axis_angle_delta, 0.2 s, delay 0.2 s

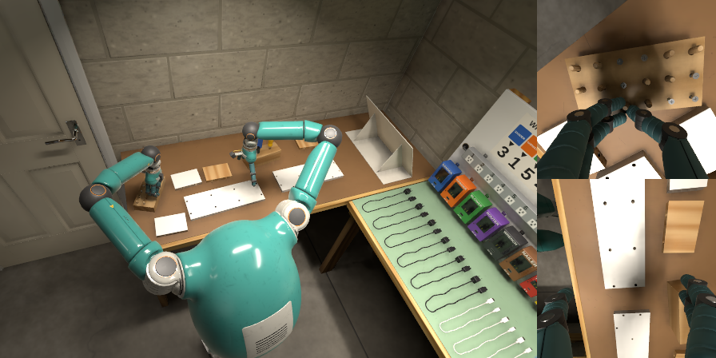R 412 -246 174, 1 -1 -100, 99 -13 1, 126, tips 0 -81 142, 12 79 144, -12 80 144. L 556 132 55, 0 7 -100, 70 -71 -5, 0, tips 0 9 146, 12 -10 147, -12 -7 146. Base. Camera -363 252 1234, 50 -40 -77, -50 -85 12

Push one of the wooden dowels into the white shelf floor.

right position: 0.0 0.0 0.0; gripper: 12.6; thumb: 0.0 -0.1 0.0; index: 0.0 0.0 0.0; middle: 0.0 0.0 0.0
left position: 0.0 0.0 0.6; rotation: -0.83 0.34 -0.44 0.2; thumb: 0.0 -0.2 -0.1; index: 0.0 0.2 -0.1; middle: 0.0 -0.1 0.0
base: 0.0 0.0 0.0
